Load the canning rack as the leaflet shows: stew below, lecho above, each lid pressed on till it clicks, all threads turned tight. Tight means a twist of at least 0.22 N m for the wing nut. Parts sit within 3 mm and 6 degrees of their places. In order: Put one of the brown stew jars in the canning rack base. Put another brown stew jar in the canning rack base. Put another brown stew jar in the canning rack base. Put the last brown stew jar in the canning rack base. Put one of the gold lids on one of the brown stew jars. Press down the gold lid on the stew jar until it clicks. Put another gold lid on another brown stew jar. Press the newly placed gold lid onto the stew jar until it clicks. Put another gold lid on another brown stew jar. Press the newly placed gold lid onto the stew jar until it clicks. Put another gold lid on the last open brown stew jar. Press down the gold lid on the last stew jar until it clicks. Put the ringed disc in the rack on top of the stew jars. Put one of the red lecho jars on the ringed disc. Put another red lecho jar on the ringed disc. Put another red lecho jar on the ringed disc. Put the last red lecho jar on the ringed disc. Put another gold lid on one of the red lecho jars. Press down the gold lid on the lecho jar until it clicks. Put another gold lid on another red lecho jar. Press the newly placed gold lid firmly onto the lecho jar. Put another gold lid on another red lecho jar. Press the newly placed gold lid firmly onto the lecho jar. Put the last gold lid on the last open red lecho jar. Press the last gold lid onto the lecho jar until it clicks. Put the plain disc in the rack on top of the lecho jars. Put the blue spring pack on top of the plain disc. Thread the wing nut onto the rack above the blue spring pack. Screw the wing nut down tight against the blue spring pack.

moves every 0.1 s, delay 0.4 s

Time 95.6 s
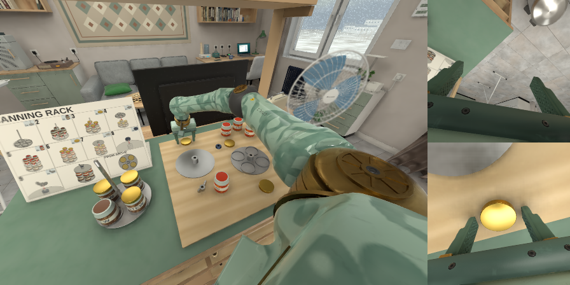C539 R463619400495599517404500471072e523544351 L385549220467591526439500421110e393544150 E448539

hold
R500490500e500491500
R499480498500501500500
R494473486500506500500
R490474473500512500500
R486478462500516500500
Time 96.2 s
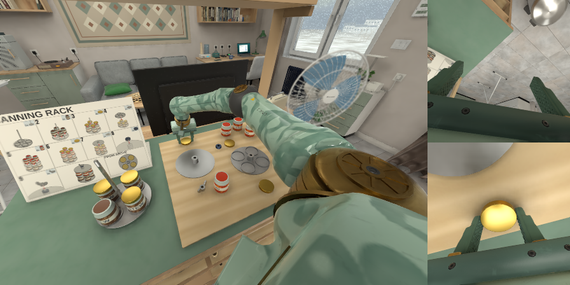C539 R463619400495599516404500471055e523542351 L385549220467591526439500421110e393544150 E448539

R484483454500518500500
R486484450499516500500
R489483447499514500500
R492481445499511500500
R495480444499508500500e496481495
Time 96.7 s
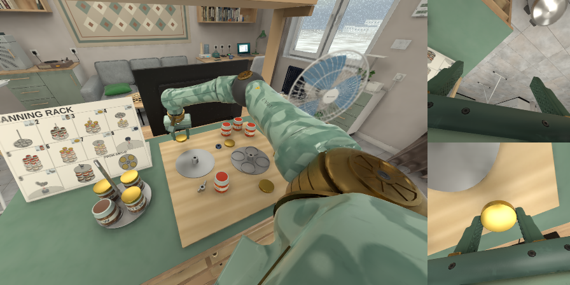C539 R458607387498598518401500489055e523532351 L385549220467591526439500421110e393544150 E448539

R497479445499506499500e495480494
R498479446499505499500e493480492
R497479445500504500500
R495480445500503500500
R492482445
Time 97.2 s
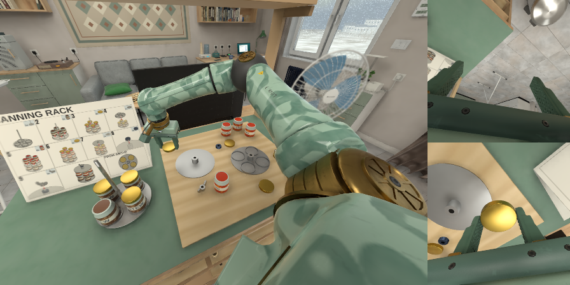C539 R453597359501598518401499510055e522521348 L385549220467591526439500421110e393544150 E448539

R488484445
R481488446e468480476
R475493449499498500500e461484471
R467500453e458494471
R461505460
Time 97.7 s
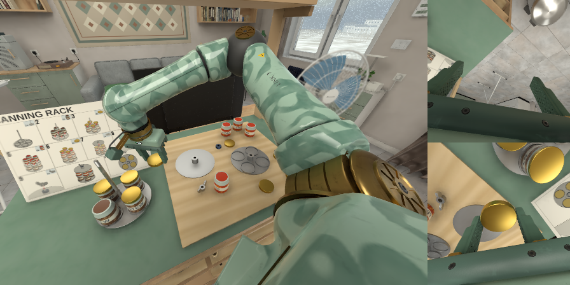C539 R450587330503598518401500516055e513509341 L385549220467591526439500421110e393544150 E448539

R455514472499502500500
R454520484499506501500
R462520492500506501500
R474514498501505501500
R487507500
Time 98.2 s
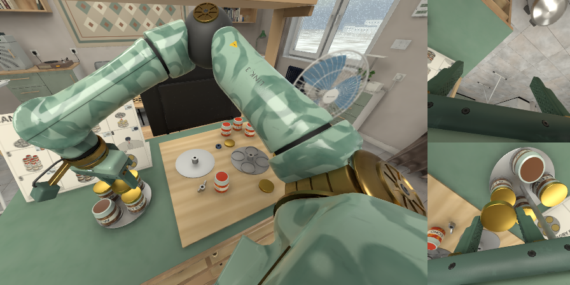C539 R434586306503598518401501515055e491507325 L385549220467591525439500421110e393544150 E448539

hold
hold
hold
R500507500
R500514499
